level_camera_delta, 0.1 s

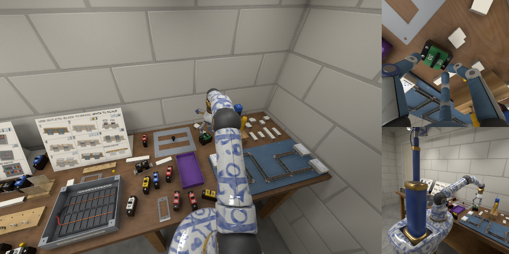R 119 648 689, 0 100 0, 84 0 54, 40, tips 0 -60 146, 10 6 147, -11 6 146. Base. Camera 1624, 0 67 74, 100 0 0

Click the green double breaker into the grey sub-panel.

R502514498500499500500i500500499m500500500 B500500500
